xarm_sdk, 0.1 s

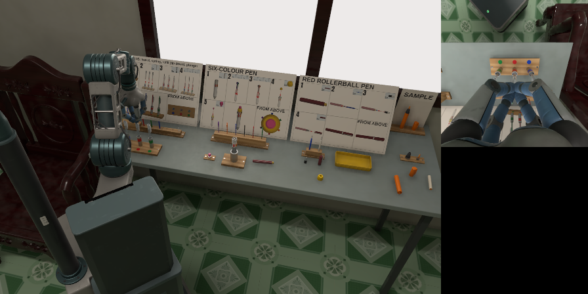R 518 -246 168, 0 0 -100, 100 4 0, 0, tips 0 -9 157, 10 0 157, 0 10 158, -9 0 157. Base. Camera -787 61 1181, 64 -36 -68, -49 -87 -1
arm.set_servo_cartesian([517.9, -246.2, 168.0, -179.8, -0.1, 92.4])
arm.set_gripper_position(0)
arm.move_thumb(0.0, -8.5, 157.0)
arm.move_index(9.8, 0.0, 157.4)
arm.move_middle(0.0, 9.7, 157.5)
arm.move_ring(-8.5, 0.0, 157.2)
base.move(0.0, 0.0, 0.0)

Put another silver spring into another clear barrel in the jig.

arm.set_servo_cartesian([518.0, -246.2, 164.0, -179.9, -0.1, 92.4])
arm.move_thumb(0.0, -1.7, 153.2)
arm.move_index(-3.1, 1.0, 150.4)
arm.move_middle(1.0, -4.0, 149.7)
arm.move_ring(2.6, 1.0, 151.1)
base.move(-0.2, 0.0, 0.0)
